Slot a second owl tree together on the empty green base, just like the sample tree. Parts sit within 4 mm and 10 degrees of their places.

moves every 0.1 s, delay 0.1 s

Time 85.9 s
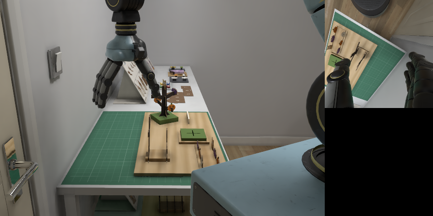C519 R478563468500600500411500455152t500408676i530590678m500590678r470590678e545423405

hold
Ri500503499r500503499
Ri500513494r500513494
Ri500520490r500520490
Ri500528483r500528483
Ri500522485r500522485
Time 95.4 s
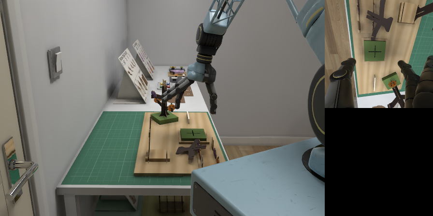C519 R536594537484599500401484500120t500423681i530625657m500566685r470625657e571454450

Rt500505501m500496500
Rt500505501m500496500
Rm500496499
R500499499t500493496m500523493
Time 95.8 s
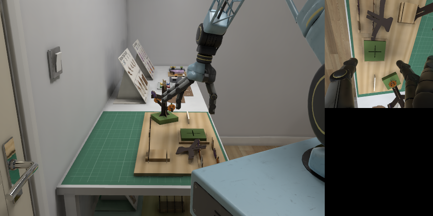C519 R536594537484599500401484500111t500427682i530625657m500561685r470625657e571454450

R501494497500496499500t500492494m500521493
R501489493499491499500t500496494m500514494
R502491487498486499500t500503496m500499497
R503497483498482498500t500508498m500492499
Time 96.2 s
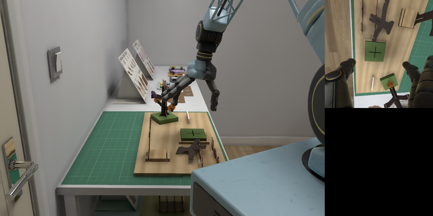C519 R536591533486599496402485484128t500425676i530625657m500577678r470625657e572452448

R503502482497479497500t500510499m500490499
R503504481497478497500t500509500m500489500
R504506481498479497500t500506500m500489500
R504507481498479497500t500504500m500489500
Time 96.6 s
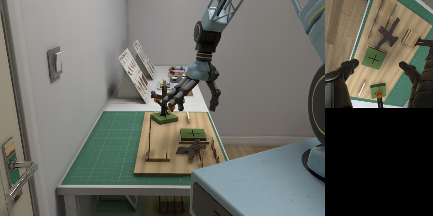C519 R538593526492599490410488458109t500433676i530625657m500565678r470625657e573451448

R502508481498479496500t500505500m500489500
R502510481498478496500t500506500m500489500
R503511480499478496500t500508500m500489500
R503511481499479496500t500508500m500488496
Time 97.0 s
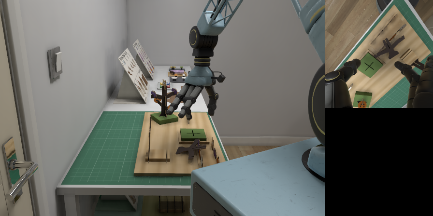C519 R540597517502599487431492428087t500440676i530625657m500550678r470625657e572450447

R503512481499479496500t500509500m500488490
R503514480500479496500t500508500m500488486
R503515480501479496500t500508499m500490486
R502516480500478496500t500509495m500491491
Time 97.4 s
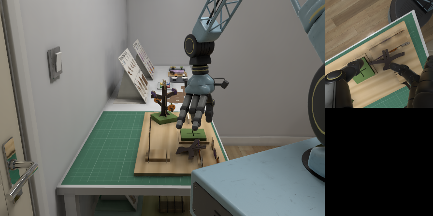C519 R541602509510599489454495412065t500448676i530625657m500536664r470625657e570449446

R502520480500478496500t500510490m500491496
R503523481501480496500t500511486m500497499
R503523485501485497500t500511486m500496500
R501520491501491498500t500510490
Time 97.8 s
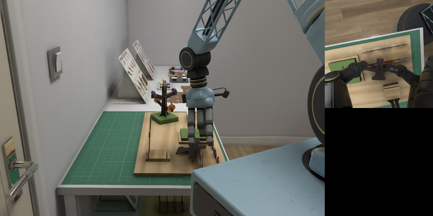C519 R543612502518598494481497402044t500462663i530625657m500529660r470625657e566451447

R501512496t500508495
R500503499500499500500t500504501
R500499500t500497504i500499501m500494497r500499501
Rt500494503i500500499m500500499r500500499
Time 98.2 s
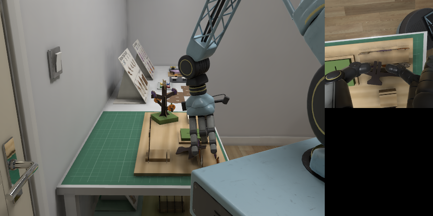C519 R543615501519598495484498401034t500467660i530624657m500525659r470624657e565452448

Rt500498499m500501500
Rt500501498i500501499r500501499
hold
Rt500502499
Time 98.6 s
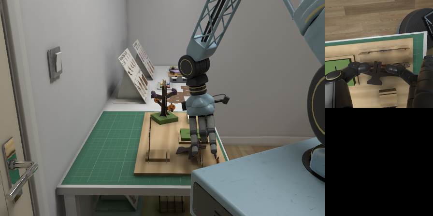C519 R543615501519598495484498401037t500466658i530622660m500527660r470622660e565452448

Rt500503499i500503497r500503497
Rt500505499i500502498m500497499r500502498
R500501500t500503500m500500501
R500507500t500502499m500497499
R499512500t500501500i500504496m500501501r500504496e493507505
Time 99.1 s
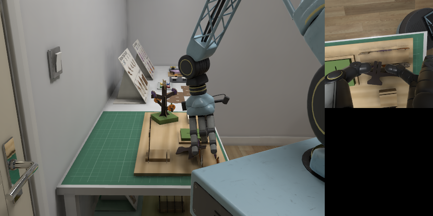C519 R543616501519598495484498401032t500470658i530622660m500526660r470622660e565453448

R499514500m500501500
R499512500
R499510500
R499508500
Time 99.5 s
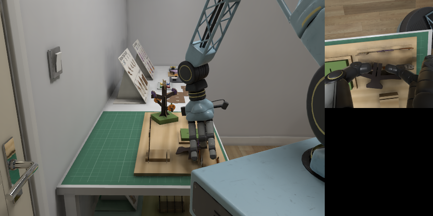C519 R542621501519598495484498401033t500470658i530622660m500526660r470622660e562456451

R499505500
hold
hold
hold
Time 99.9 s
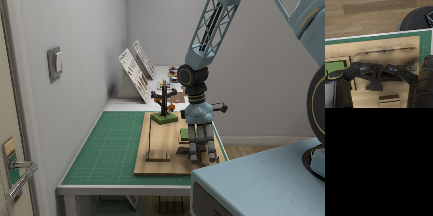C519 R542623501519598495484498401033t500470658i530622660m500526660r470622660e562457451

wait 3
Rt500504500i500503497m500497500r500503497
Rt500505500m500495500
Rt500505500
Rt500504500m500495500
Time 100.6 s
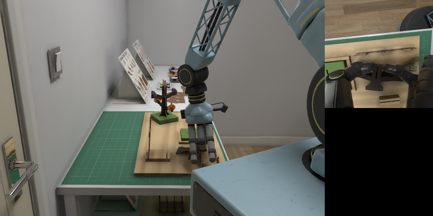C519 R542623501519598495484498401025t500474658i530621660m500523660r470621660e562457451

Rm500495500
Rt500503500m500495500
Rt500503500m500495500
Rt500504500m500495500
